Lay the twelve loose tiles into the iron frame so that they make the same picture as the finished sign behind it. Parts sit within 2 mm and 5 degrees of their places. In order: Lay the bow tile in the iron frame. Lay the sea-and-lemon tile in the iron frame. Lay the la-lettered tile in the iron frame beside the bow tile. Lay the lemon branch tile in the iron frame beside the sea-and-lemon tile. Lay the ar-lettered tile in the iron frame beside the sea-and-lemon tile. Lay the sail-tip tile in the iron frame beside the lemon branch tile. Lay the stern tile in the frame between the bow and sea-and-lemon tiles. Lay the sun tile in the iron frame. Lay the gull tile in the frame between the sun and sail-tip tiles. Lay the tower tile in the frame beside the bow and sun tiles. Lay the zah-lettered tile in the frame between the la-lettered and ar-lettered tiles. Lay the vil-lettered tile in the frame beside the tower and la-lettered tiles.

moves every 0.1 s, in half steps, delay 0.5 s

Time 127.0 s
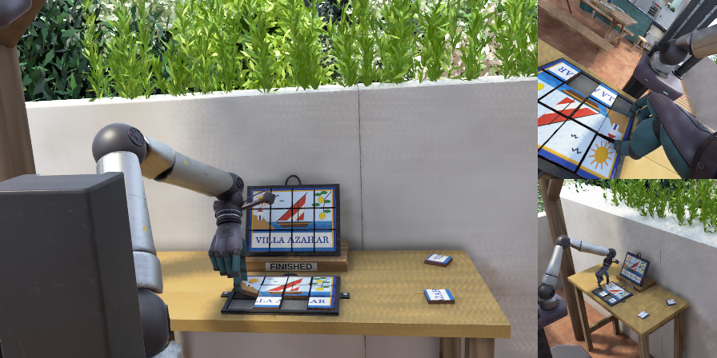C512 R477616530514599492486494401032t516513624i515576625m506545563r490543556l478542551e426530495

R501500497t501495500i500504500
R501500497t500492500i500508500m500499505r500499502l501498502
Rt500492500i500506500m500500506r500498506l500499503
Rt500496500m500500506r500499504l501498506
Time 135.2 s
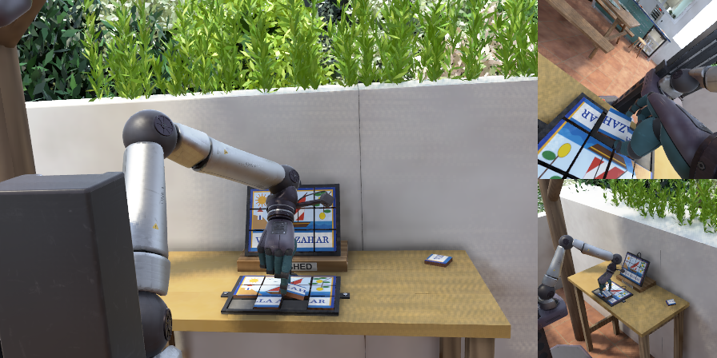C512 R502610511496600492488492401032t515514624i515577625m507545563r490543556l478541551e443525492

R499512498
R499524498e507504506
R499528498
R501520497
R501512497
R502506499
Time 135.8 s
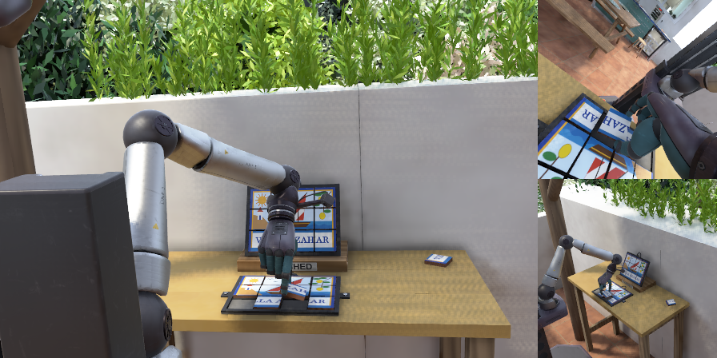C512 R502610511496600492488492401032t515514624i515577625m507545563r490543556l478541551e443525492

R504504500502500499500
R506502504504500498500
R505502502507502497500
R504502500510502494500
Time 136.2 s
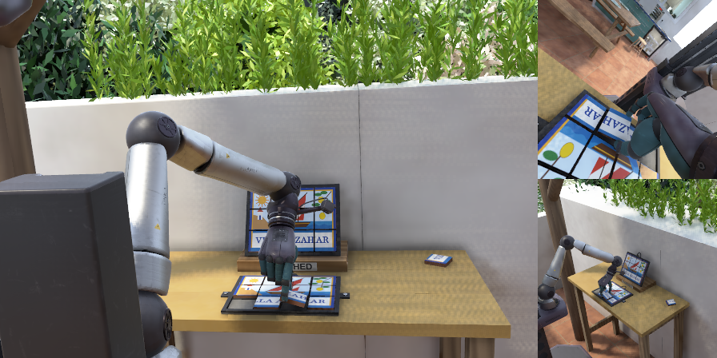C512 R502615511496600492488491401032t515514624i515577625m507545563r490543556l478541551e444526493

R503502497510502494500
Rt501518497i502484497
R501502497503500497500t501506500i501494500
R500502500500500496500t500498500i500501500
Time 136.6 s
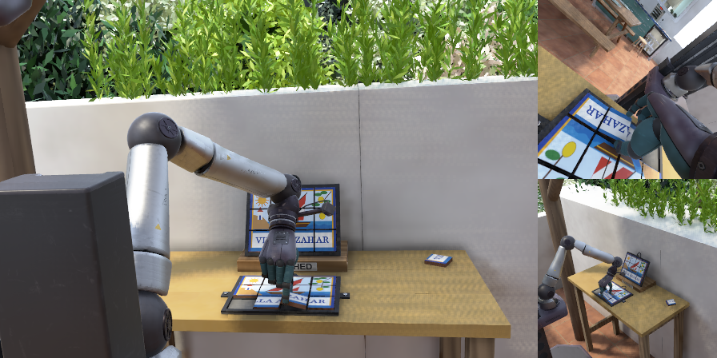C512 R503616511496600493488493401032t515514624i515577625m507545563r490543556l478541551e445526493

R499502498500500496500t500496500i500502500
Rt501494500i501504500
Rt501492500i501507500m500499505r500498504l500499504
Rt501493500m500500506l500499503
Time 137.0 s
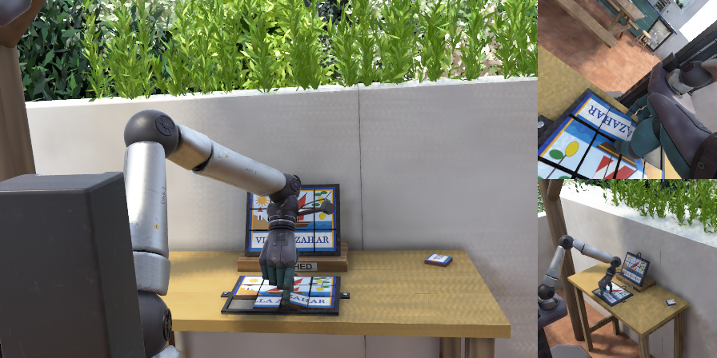C512 R503616511499600498486498401032t515514624i514578625m507545563r490543556l478541551e444525492

Rt500495500m500500506r500498507l501498506
R499498498t500499500i500501500m500500506l500500503
R501486497t500502500m500499505l500500503
R504474500r500500502l500500502
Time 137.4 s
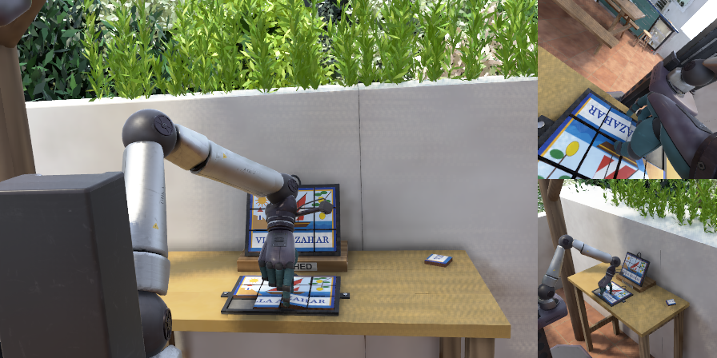C512 R503617511501600498486499401038t515510624i515581625m507545563r490543556l478541551e443524491

R521462509505494496500r500500502
R543458521510486492500m500500501
R574464536514474488500r500500502l501500501
R598474548516466482500
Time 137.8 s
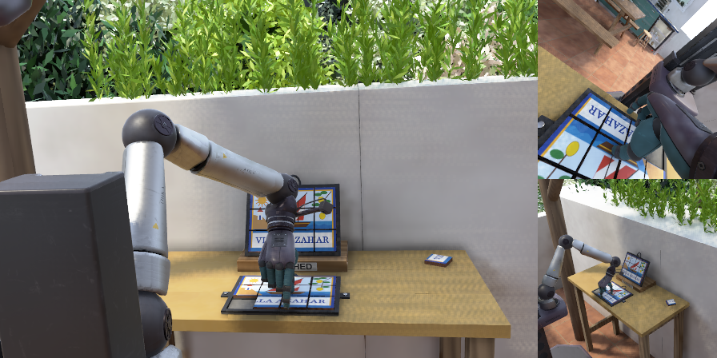C512 R503616511501600498486499401046t515504624i515587625m507544571r490540563l478540557e443524491

R612484555518462480500
R617488557515460479500l500499501
R620492558512460478500
R620494560508460477500
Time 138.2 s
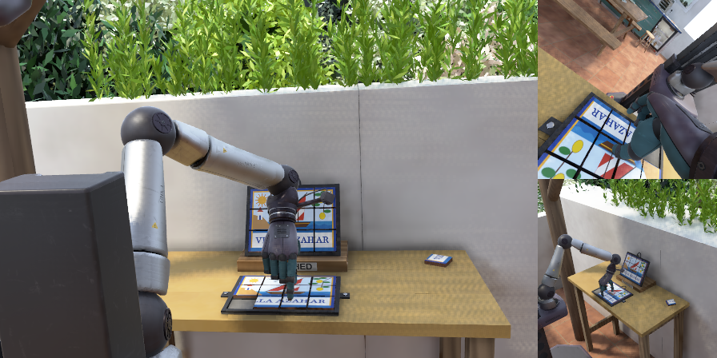C512 R508610514504600502492502400044t515506624i515587625m507543574r490540565l478540558e444523489

R619498563506460478500
R619500561504460479500
R619504561502460480500
R620508560500462480500
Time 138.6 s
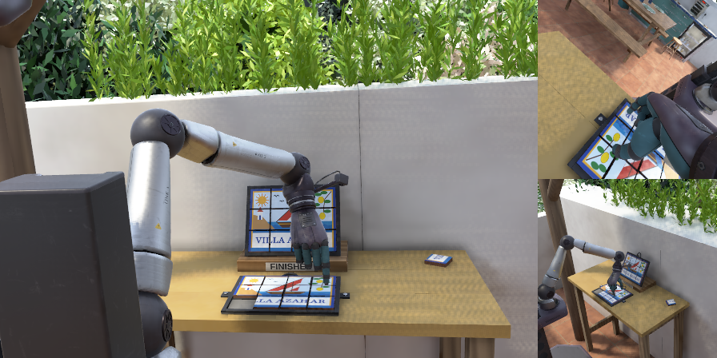C512 R528607525514598514516511402044t516506624i515587625m507543574r490540566l479539559e449526493

R621512562499462483500
R621514562500462485500
R620518560498460486500
R618520559499462487500
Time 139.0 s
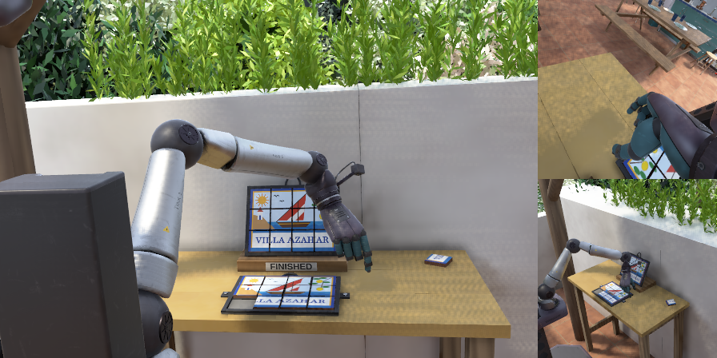C512 R550607536522595521540511409044t516506624i515587625m507543574r490540566l479539560e458533499

R613522557497464488500
R605522554499466492500
R582520542498472494500
R558516530500480496500
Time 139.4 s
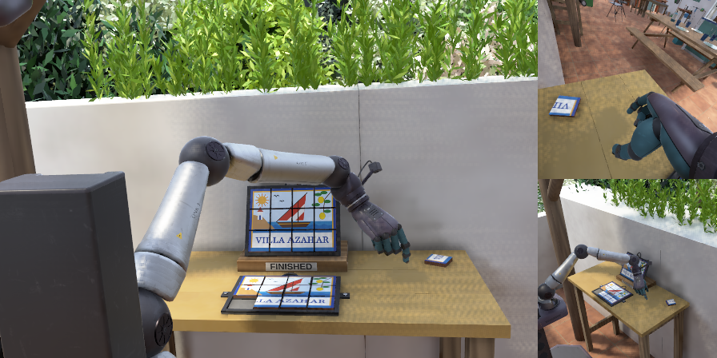C512 R572609548525593526561505421044t516506624i515587625m507543574r490540566l479539560e471544503

R530508516
hold
hold
hold
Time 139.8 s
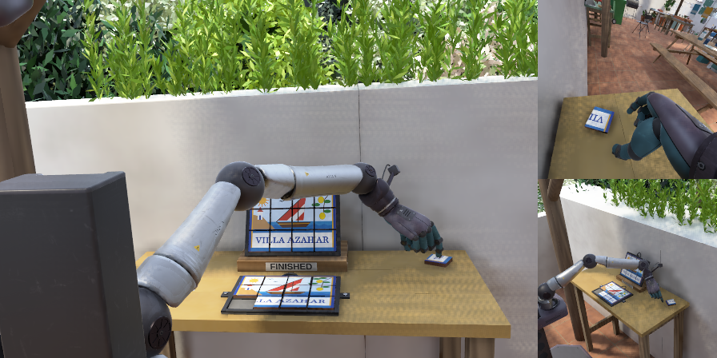C512 R592612558525592529577499436044t516506624i515587625m507543574r490540566l479539560e488560503

hold
hold
hold
hold
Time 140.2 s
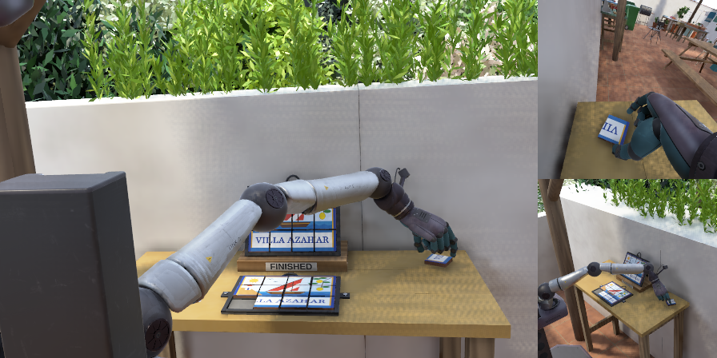C512 R597614561524592531581498441044t516506624i515587625m507543574r490540566l479539560e493565502

R495498498
hold
R497496499
hold
R499498498
R497500499
R497508497500498500500
R497518499
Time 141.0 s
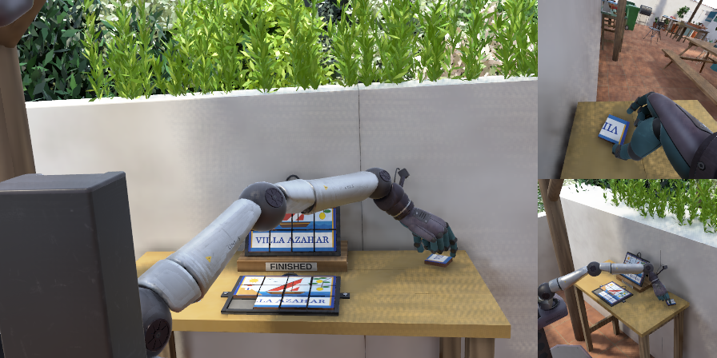C512 R597614561524592531581498441044t515506624i515587625m507543574r490540566l479539560e492564502

R499524498
R499524498
R498518496
R497514497t500505500i500494500
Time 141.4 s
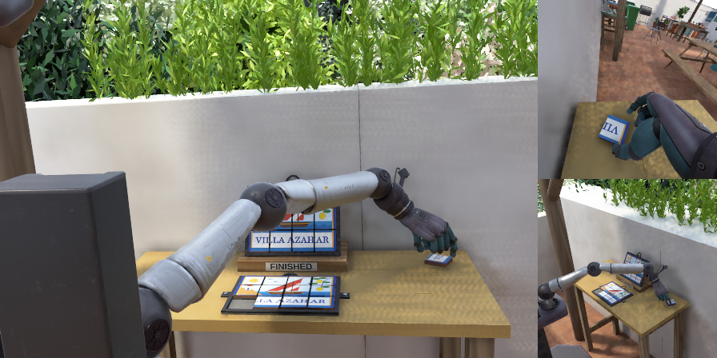C512 R597614561524592531581498441044t516506624i515587625m507543574r490540566l479539560e492564502

R497508499t500511500i500488500
R497506499t500511500i500488500
Rt499510500i500489500
Rt499502500i500496500
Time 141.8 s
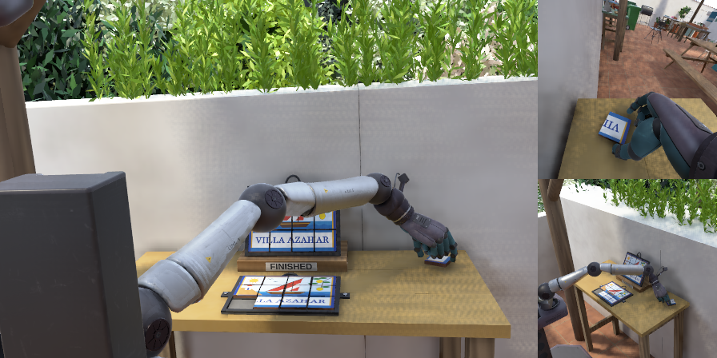C512 R597618561524592531581498442044t516506624i515587625m507543574r490540566l479539560e492565503

Rt500511499i502489498m500500497r500500497l500501498
Rt500519497i502481496l501500497
Rt500521496i502479495m500500497l501500497
R499500498t500524495i502478495m500500497r500500497l501501497
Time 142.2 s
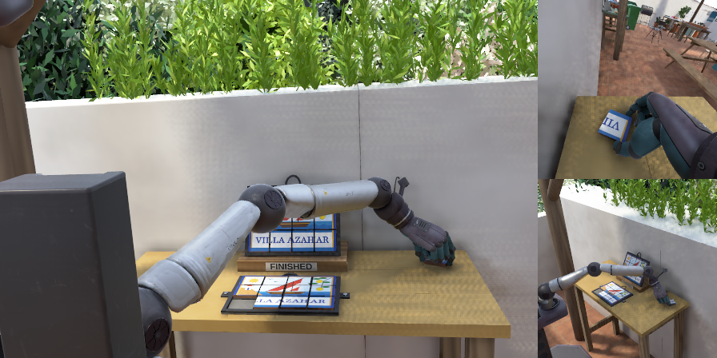C512 R597620561524592531581498442033t516513625i515578626m507543574r490540566l479539560e492566503

R499490498m500500497l501500497
R496476495t500523496m500500497r499500497l500500498
R474458489500506500500i503478495m500500497r499500497l500500498
R446448479501512502500
R408450467502522504500m500500497r500501497l500501498
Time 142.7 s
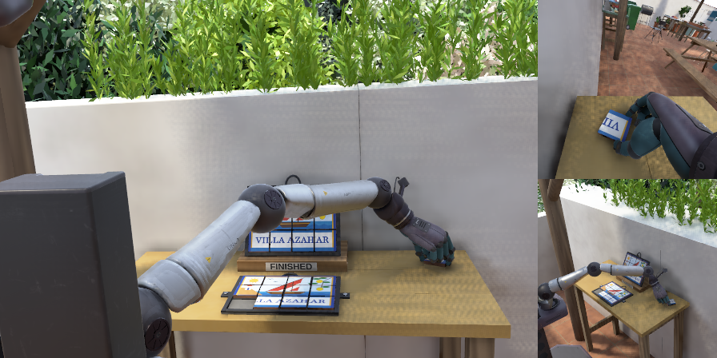C512 R597620561524592531581499442032t516513624i515576625m507543571r491540563l479539557e492566503

R379460455502528506500
R362468449503532507500
R357474447504534509500t502523496m500501498r500501498l500501499
R358478444503534512500
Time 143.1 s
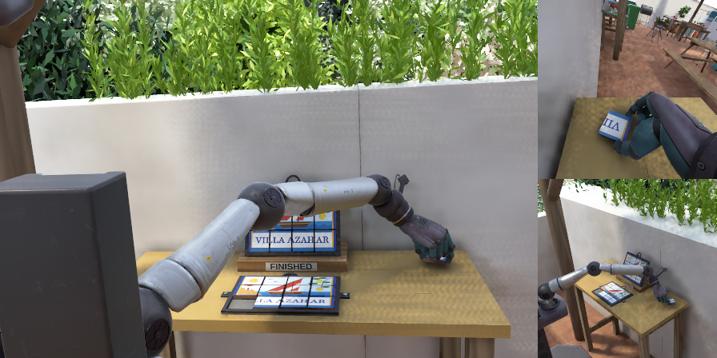C512 R595616560524592531580499440032t515513624i515576625m507543567r490540560l479540554e488560503

R358480445502534514500
R358482445502534514500m500501499r500502499l500501499e418438465
R356486445500534515500
R356490445498534516500
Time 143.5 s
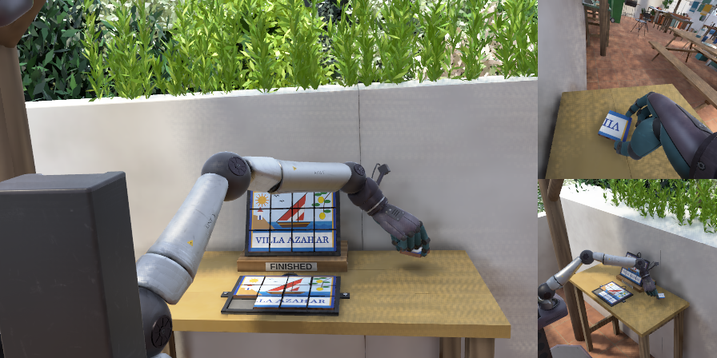C512 R574609553526592528569503428032t515513624i515576625m507543565r490541557l479540552e467542503

R357494447496536517500
R357496447495536515500
R357500449494536516500
R357504447491536515500
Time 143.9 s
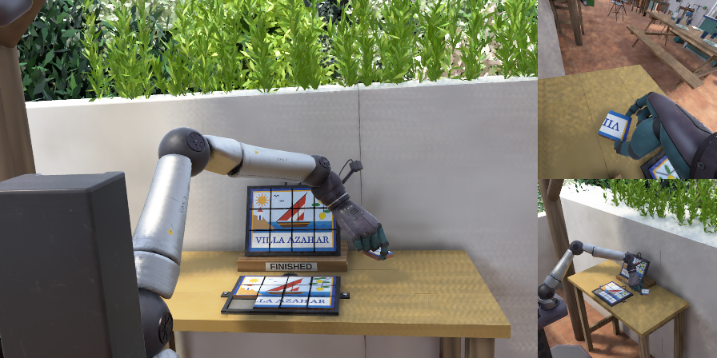C512 R549606543525594525552509415032t515513624i515576625m507545563r490543556l478542551e451531497

R359506448488536514500
R357508449485538511500
R360512450482538510500
R365514452479536507500t503524496
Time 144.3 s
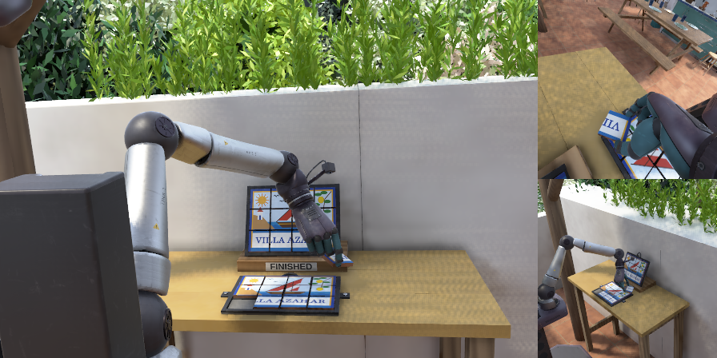C512 R523605533521596519532512406033t515513624i515576625m507545563r490543556l478542551e439523490

R376516457477532503500
R402514467481526501500
R429512475485520500500e484506502
R462508486
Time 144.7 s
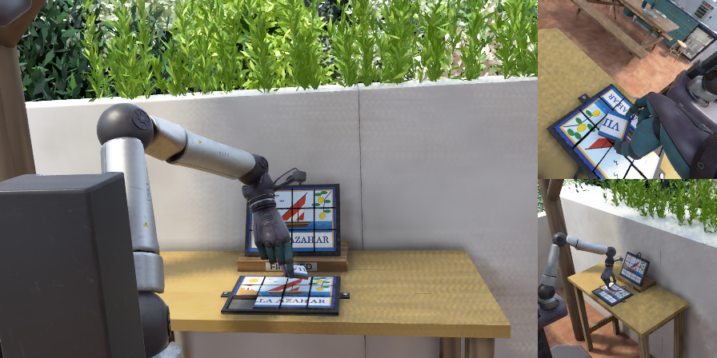C512 R497607524517598508510506401033t515513624i515576625m507545563r490543556l478542551e430520484

hold
hold
hold
hold
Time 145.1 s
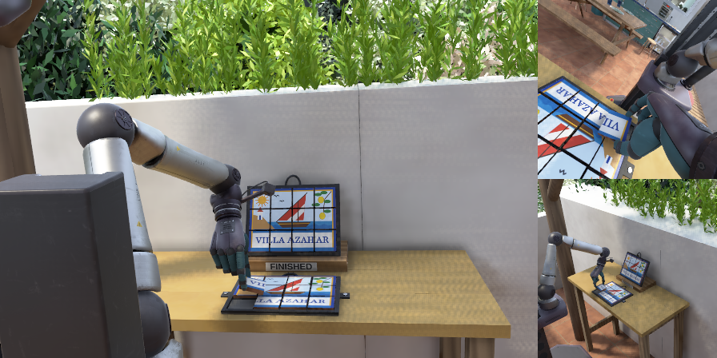C512 R477609516516599493491495401033t516513624i515576625m507545563r490543556l478542551e424521483

hold
hold
R504500498
hold
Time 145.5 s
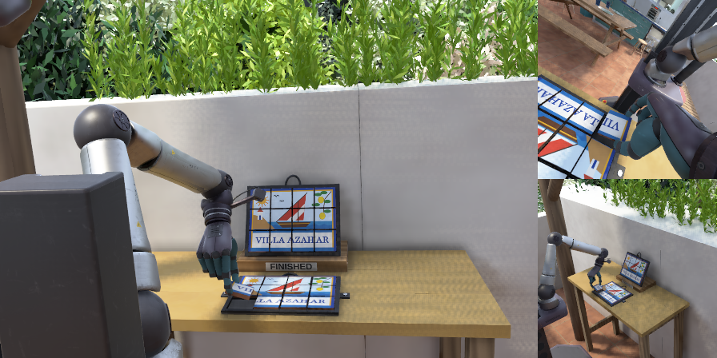C512 R473610515515598490488492401033t516513624i515576625m507545563r490543556l478542551e424521483

R504500498
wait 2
R501512497
R501524497501500502500
R500526496
R501518497
R501512497
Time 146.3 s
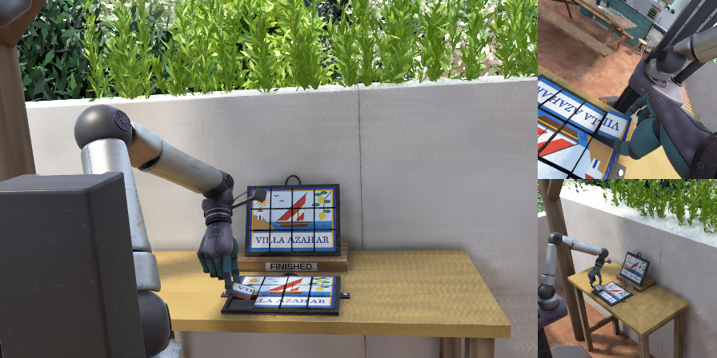C512 R474610515515598490488492401033t516513624i515576625m507545563r490543556l478542551e425521483

R504508498
R504504500
R505500502504500498500
R505502502507502497500
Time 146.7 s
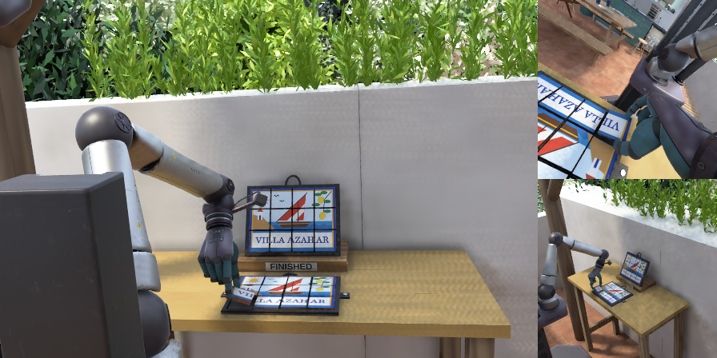C512 R473614515515598490488492401033t516513624i515576625m507545563r490543556l478542551e424522485

R504502500510502494500
R504504498508502494500
R504502498507502495500t501518498i502483497
R502502499504502494500t500506500i500494500
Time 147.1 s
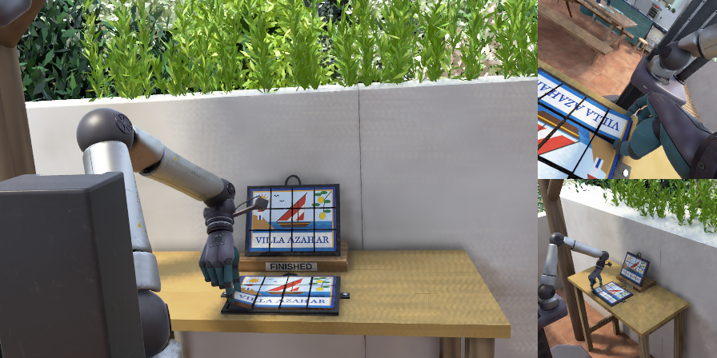C512 R474616515515598490488492401033t516513624i515576625m507545563r490543556l478542551e424523486

R502502499501500493500t500498500i500501500e481506501
Rt501496500i500502500
R501502497t501494500i501503500
Rt501491500i501507500m500499505r500498504l500498503
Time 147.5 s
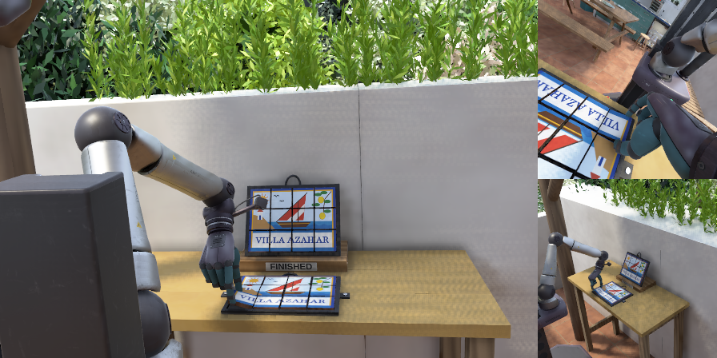C512 R474616516518598495487497401032t516514624i515577625m507545563r490543556l478542551e424522484

Rt499492500m500498507l500499503
Rt499493500i500504500m500498507r500498507l501498506
R502498499t498490499i499506500m500500506r500500504l501499503
R502488499t498489499i499506500m500500505r500500503l501498503
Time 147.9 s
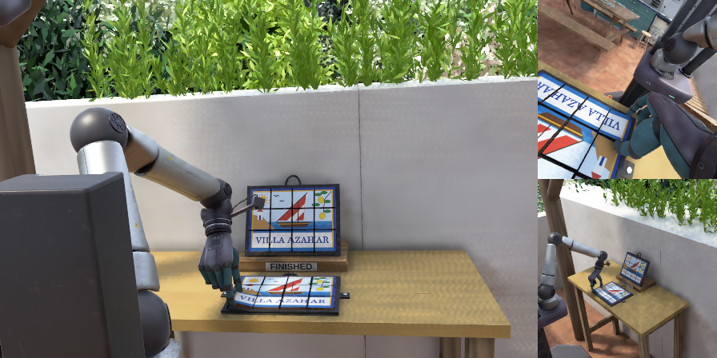C512 R474616516521598496487499401036t516512624i515580625m507545563r490543556l478542551e422522484

R501472497t499493499i500505500r500500502l501499503
R500444496505500502500t500501500
R500416496512500504500t500505501r500500502l500500502
R502392495523498508500r500500502
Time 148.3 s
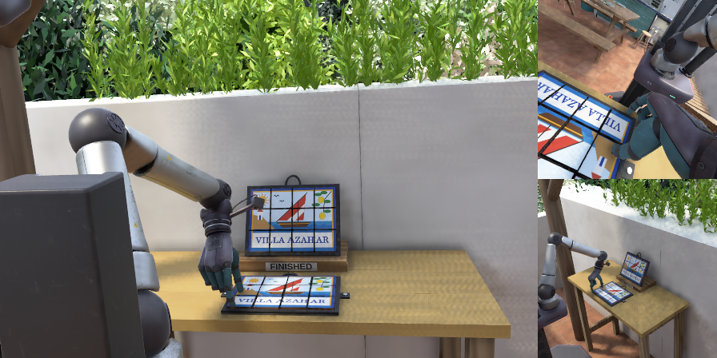C512 R474617516521598496487499401045t516505625i515587626m507543570r490541561l478540555e422522484

R503382492530496509500
R503398492527496508500r500499501
R504426494520498507500
R503462497510500504500
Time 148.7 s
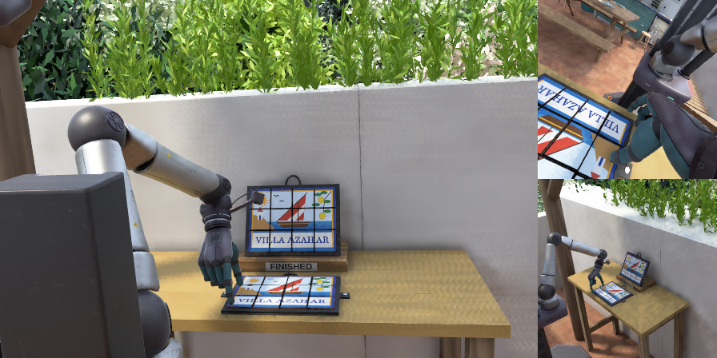C512 R474610516521598497487500401055t515498624i515592626m507543574r490541564l479539559e423518478

hold
hold
hold
hold
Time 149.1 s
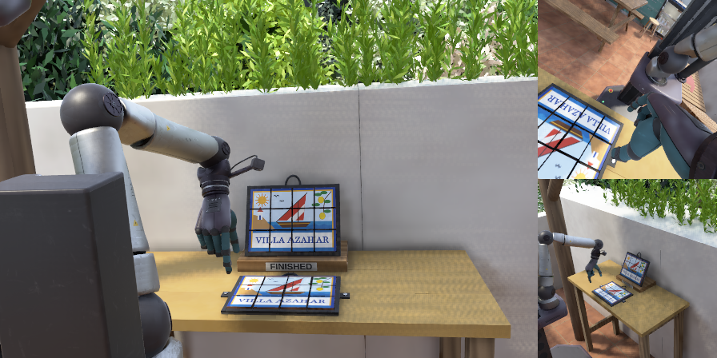C512 R474591515516598514488516402052t514501625i515592626m507543574r490540566l479539559e429509461

hold
hold
hold
hold
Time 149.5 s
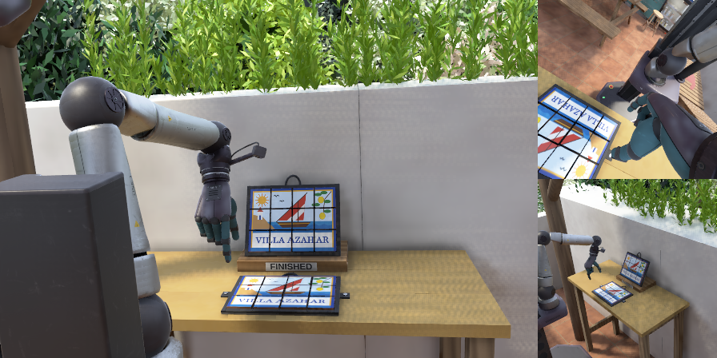C512 R474588515514598517488519402052t515501625i515592626m507543574r490540566l479539559e429509459

hold
hold
hold
hold
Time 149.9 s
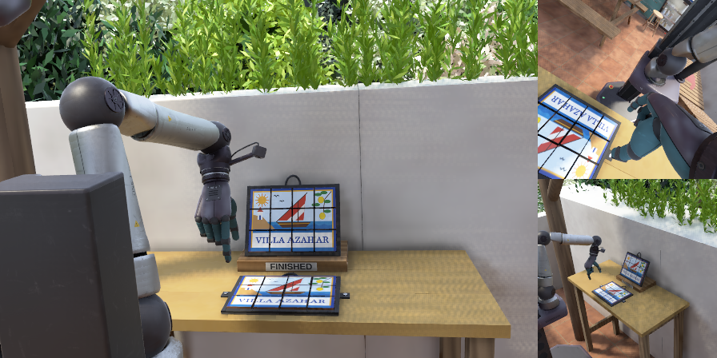C512 R474588515514598517488518402052t515501625i515592626m507543574r490540566l479539559e429509459

hold
hold
hold
hold
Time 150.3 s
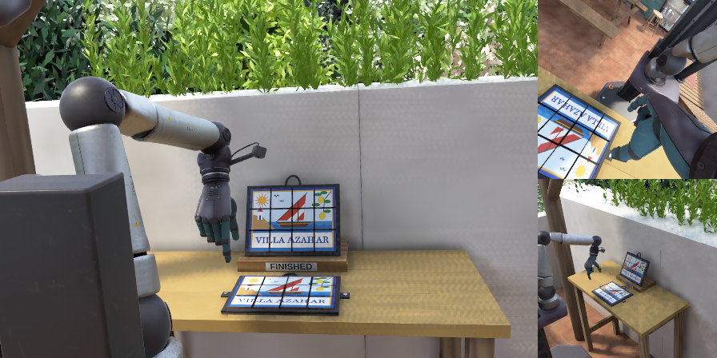C512 R474588515514598517488518402052t515501625i515592626m507543574r490540566l479539559e429509459

done
